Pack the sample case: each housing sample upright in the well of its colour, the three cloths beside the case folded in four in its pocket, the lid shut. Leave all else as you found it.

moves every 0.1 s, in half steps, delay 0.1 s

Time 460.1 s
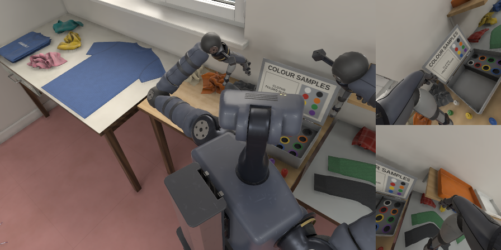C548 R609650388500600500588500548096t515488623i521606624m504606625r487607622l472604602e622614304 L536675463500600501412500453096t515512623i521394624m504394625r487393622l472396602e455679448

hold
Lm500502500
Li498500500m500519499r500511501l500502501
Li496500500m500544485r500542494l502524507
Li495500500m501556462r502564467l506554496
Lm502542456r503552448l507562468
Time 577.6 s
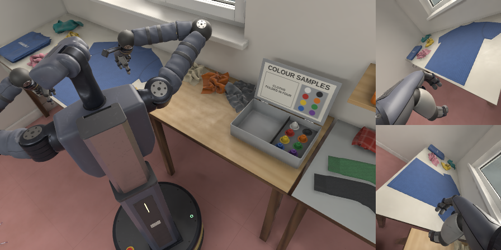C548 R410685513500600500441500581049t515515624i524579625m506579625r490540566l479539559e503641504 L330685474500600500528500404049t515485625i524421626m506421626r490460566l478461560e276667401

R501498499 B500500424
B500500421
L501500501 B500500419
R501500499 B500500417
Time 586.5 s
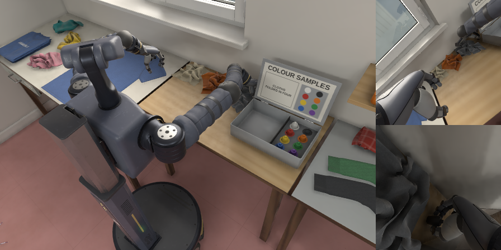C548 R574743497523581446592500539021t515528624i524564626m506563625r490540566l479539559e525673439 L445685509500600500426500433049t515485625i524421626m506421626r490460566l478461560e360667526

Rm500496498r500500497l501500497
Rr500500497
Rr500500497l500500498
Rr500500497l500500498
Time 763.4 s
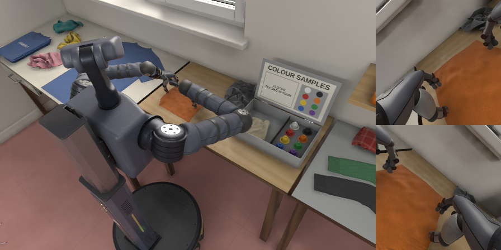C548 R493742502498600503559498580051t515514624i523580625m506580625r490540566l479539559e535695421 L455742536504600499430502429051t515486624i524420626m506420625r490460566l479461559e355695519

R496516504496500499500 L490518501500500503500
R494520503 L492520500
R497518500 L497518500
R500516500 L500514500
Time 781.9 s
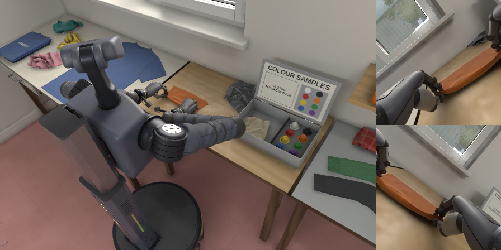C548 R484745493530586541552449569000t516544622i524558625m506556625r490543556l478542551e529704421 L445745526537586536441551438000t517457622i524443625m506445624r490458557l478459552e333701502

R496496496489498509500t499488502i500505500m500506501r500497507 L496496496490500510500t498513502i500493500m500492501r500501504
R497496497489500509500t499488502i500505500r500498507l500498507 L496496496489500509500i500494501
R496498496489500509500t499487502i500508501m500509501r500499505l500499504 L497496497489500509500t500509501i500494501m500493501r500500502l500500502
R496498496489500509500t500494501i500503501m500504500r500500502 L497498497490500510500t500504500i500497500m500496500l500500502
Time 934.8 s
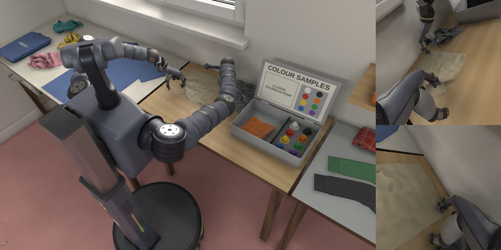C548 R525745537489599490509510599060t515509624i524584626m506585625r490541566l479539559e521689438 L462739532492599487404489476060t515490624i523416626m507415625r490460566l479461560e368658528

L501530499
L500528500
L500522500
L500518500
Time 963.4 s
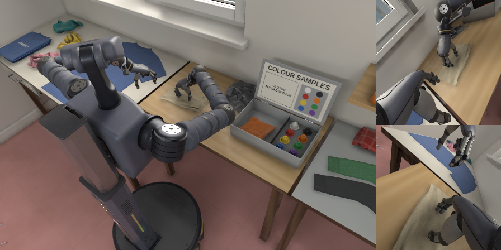C548 R473747520498600499419499558052t515513625i524580626m506581625r490540566l479539559e520699434 L424722526500600500408500461080t515501624i524406626m507406626r490460566l478461560e323666504

Rt500507499i500497500m500497500r500500499
Rt500513498i500494499m500495499r500500497l500500498
Rt501517497i499492499m500492499l501500497
Rt501514498i499492499m500492499r500500497
Rt500507500r500500497l501501497
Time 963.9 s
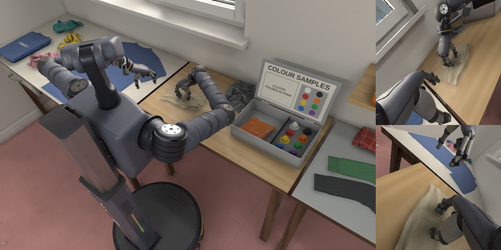C548 R473747520499600499419499558037t515524623i524575625m506576624r490540564l479539558e520699435 L424722526500600500408500461080t515501624i524406626m507406626r490460566l478461560e323666504

Rt500501500i500497500m500498500l500500498
Rt499496501i501500500m500501500r500500499l501500500
Rt499492501i501503501m500503501r500500502l500500502
Rt499489502i501504501m500504502l500499503
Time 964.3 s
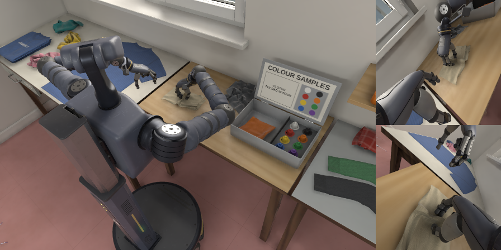C548 R473747520498600499419499558026t516530623i523571625m506571624r490540561l479539555e520699435 L424722526500600500408500461080t515501624i524406626m507406626r490460566l478461560e323666504

Rt500490502i500504501r500500502l500500502
Rt500491501i500504500m500503501r500500502l500500502
Ri500503500
Rt500495500i500501500r500500502l500500502
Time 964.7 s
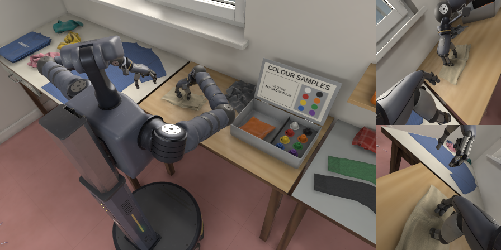C548 R473746520498600499419499558039t515520624i524575625m506574625r490540564l479539558e520699435 L424722526500600500408500461080t515501624i524406626m507406626r490460566l478461560e323666504

Rt500499500m500501500l500500501
Rt500508499i500497499m500497499r500501500
Rt501515498i499494499m500494499r500500497l500500497
Rt502522495i499490498m500490497l501500497
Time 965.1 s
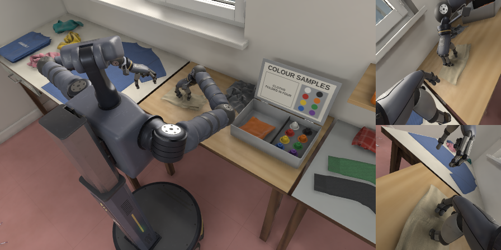C548 R473747520499600499419499558034t515523624i523573625m506572625r490540565l479539559e520699435 L424722526500600500408500461080t515501624i524406626m507406626r490460566l478461560e323666504

Rt502519496i499491499m500491498r500500497
Rt501511497r500500497l501501497
Rt500502500i500497500
Rt499496502m500499501r500500497
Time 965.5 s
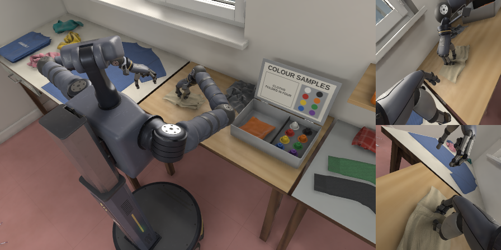C548 R473747520498600499419499558009t517541620i523565624m506564623r491540562l479540556e520699435 L424722526500600500408500461080t515501624i524406626m507406626r490460566l478461560e323666504

Rt499495503i501500501m500500502l500500498
Rt499494503i501501501m500501502r499500500l500499500
Rt499492502m500502501r500500502l501499502
Rt499491502i500502501m500503501r499501505l501498503
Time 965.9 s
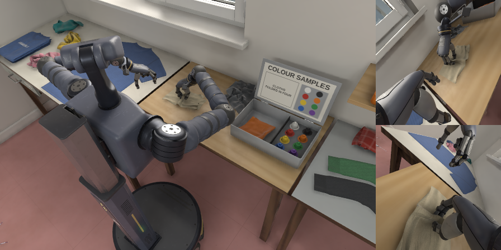C548 R473747520498600499419499558015t516534623i523565625m506564624r490540560l479539555e520699435 L424722526500600500408500461080t515501624i524406626m507406626r490460566l478461560e323666504

Rt499494501i500500501m500501501l500500505
Rt499496501r500501503
R501502499t500502501i500497501m500497501r500500502
Rt500504500i500495500m500496500
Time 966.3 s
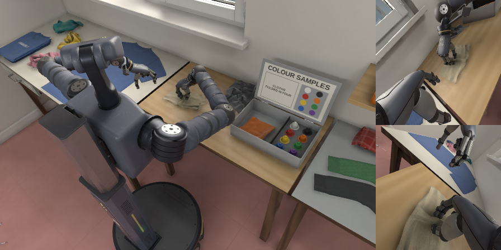C548 R473747520498600499419499558020t515530624i523565625m506564625r490541565l479539559e520699435 L424722526500600500408500461080t515501624i524406626m507406626r490460566l478461560e323666504

Rt500504500i500494500m500495500
Rt500505500i500493500m500495500
Ri500494500m500495500
Rt500504500i500493499m500495500
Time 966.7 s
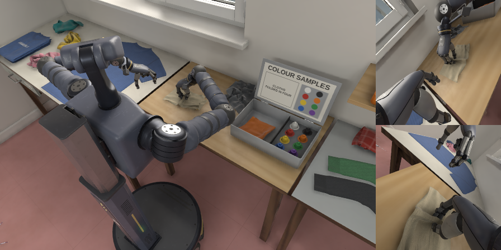C548 R473746520498600499419499558010t515534624i524558626m506559625r490540566l479539560e520699434 L424722526500600500408500461080t515501624i524406626m507406626r490460566l478461560e323666504

Rt500505500i500493499m500495500
Rt500506500i500493500m500495500
Rt500506500i500495500m500494500
Rt500506499i500494499m500494499
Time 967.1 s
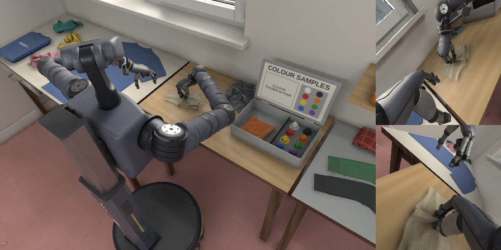C548 R473746520498600499419499558002t515536626i524552626m507554626r490540566l479539560e520699434 L424722526500600500408500461080t515501624i524406626m507406626r490460566l478461560e323666504

Rt500503499m500493499
Rt500511497i499496499m499496498
Rt501520494i497493498m499492496r500500498l500500498
R501506499t502529490i496490496m498489494r500500497
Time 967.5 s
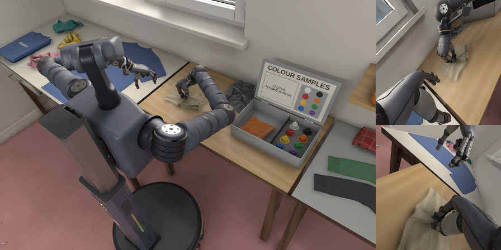C548 R473746520498600499419499558000t515535626i525549625m507552626r490540566l479539560e520699435 L424722526500600500408500461080t515501624i524406626m507406626r490460566l478461560e323666504

Rt502529489i496489495m499488493l501500497
Rr500500497
Rr500500497l501501498
Ri496488495l501500498
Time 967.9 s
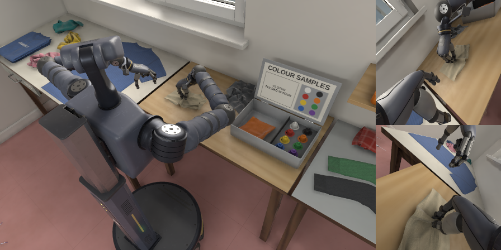C548 R473746520498600499419499558000t516538626i524550626m509552626r490540562l479539556e520699434 L424722526500600500408500461080t515501624i524406626m507406626r490460566l478461560e323666504

Rr500500497l500500498
Ri496488495l500500498
Rt501519492i498493497m497493495r500501500l500501500
Rt500505497i499504500m498502498r500501503l500500502
Rt500496499i500509500m498509500r500500504l500499505
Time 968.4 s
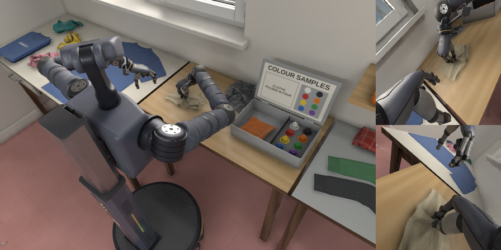C548 R473746520498600499419499558000t515538625i524550626m508552626r490541560l479540554e520699434 L424722526500600500408500461080t515501624i524406626m507406626r490460566l478461560e323666504

Rt500494499i500514501m499510500
Rt500493500i500511500m499509501r500500502
R500502500t500493500i500509499r500500502l500500502
Rt500495500r500500502
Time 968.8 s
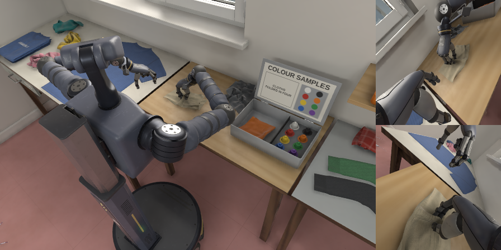C548 R473747520498600499419499558013t515533624i523562625m506562625r490541564l478539559e520699434 L424722526500600500408500461080t515501624i524406626m507406626r490460566l478461560e323666504

Rt500493500i500506499m499504500r500500502
Rt500494500i500501501m499505500
Rt500491500i500502501m500508500
Ri500500501m500507500
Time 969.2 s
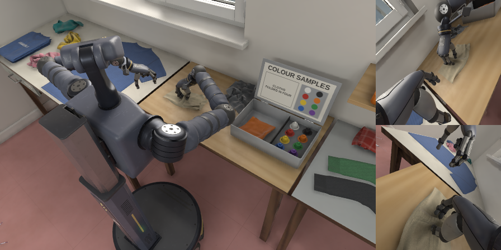C548 R473747520498600499419499558025t515526624i523567625m505567625r490540566l478539560e520699434 L424722526500600500408500461080t515501624i524406626m507406626r490460566l478461560e323666504

Rt500491500i500504500m500508500
Rm500506500
Rt500492500i500508500m501508500
Ri500507500
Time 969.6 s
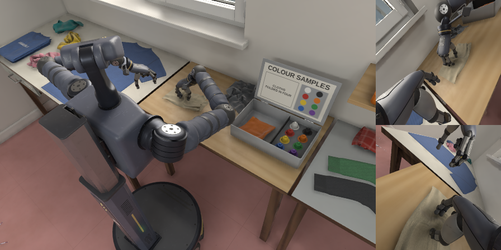C548 R473747520498600499419499558038t515519624i523570625m506574625r490540566l478539560e520699434 L424722526500600500408500461080t515501624i524406626m507406626r490460566l478461560e323666504

Rt500493500i501509500m501507500
Ri501508500
Rt500493500i500509500m500507501
Ri500507500m500505501
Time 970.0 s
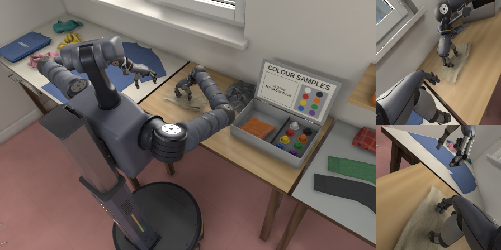C548 R473747520498600499419499558053t515512624i524580625m507581625r490540566l478539560e520699434 L424722526500600500408500461080t515501624i524406626m507406626r490460566l478461560e323666504

Rt500494501i500507500m500506501
hold
Rt501501500i500502500m500502500
Rt501512500i499494500m500496500r500500499l501500498
